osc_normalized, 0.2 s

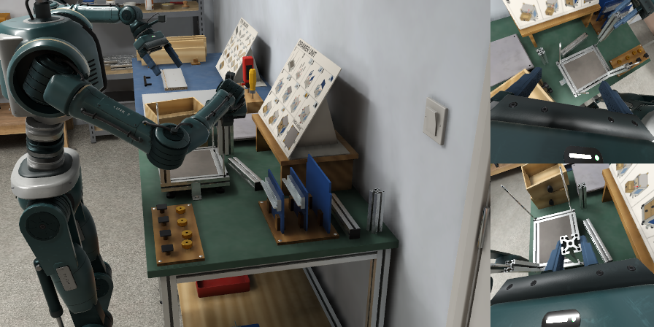R 485 42 1051, 0 77 -64, 100 0 0, 30. L 353 321 1153, 49 -42 -76, -64 -77 1, 110. Base. Camera 239 -1580 1641, 17 90 -41, 98 -20 -2

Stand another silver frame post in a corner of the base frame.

[-0.001, 0.000, -0.231, 0.000, 0.000, 0.000, 1.00, 0.000, 0.000, 0.000, 0.000, 0.000, 0.000, -1.00, 0.000, 0.000, 0.000]
